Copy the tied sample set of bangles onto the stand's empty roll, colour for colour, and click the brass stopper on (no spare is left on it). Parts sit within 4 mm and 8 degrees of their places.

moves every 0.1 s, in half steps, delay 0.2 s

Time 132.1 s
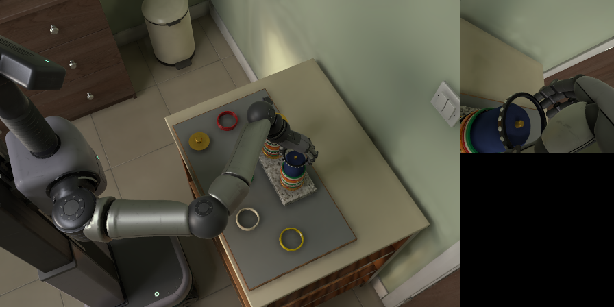C562 R536780392500600495598499480065t512500605i518578605m504578605r490573602e481731330

R498532502
R498548502e502530502
R498562502
R498566502
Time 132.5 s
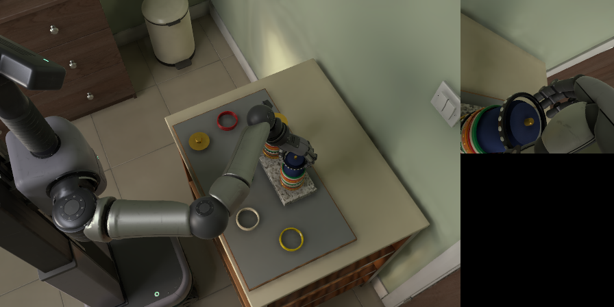C562 R536785393500600495598499480065t512500605i518578605m504578605r490573602e481732330

R498558502
R498538502
R496518502
hold
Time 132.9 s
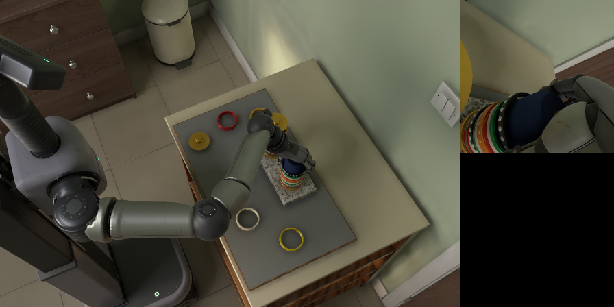C562 R536796393500600495598499480065t512500605i518578605m504578605r490573602e481738331

hold
R498498500
hold
Rt500503500i500497500m500499500
R498496500t500499500i500499500m500499500
Rt500498500i500502500m500502500r500502500
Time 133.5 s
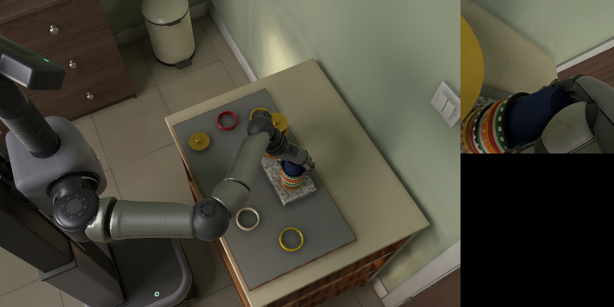C562 R536798393500600495598499480065t512500605i518578605m504578605r490573602e481739331

R498494502t500498500i500503500m500503500r500503500
R498482502t500497500i500504500m500505500r500505500
R498464502t500494500i500508500m500508500r500511500
R498440502t500496500r500511500
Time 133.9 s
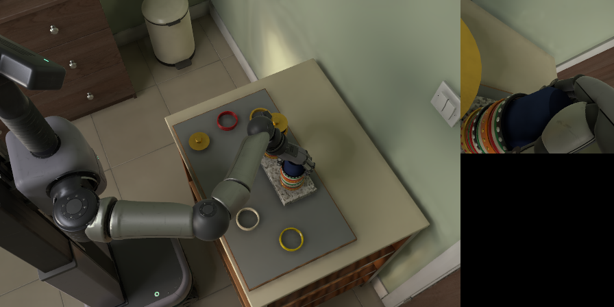C562 R536797393500600495598499480070t512497605i518580605m504580605r490575602e481739331

R496416500t500498500i500504500r500509500
R490410497
R481424488504504496500i500499500
R465448474509510493500t500499500
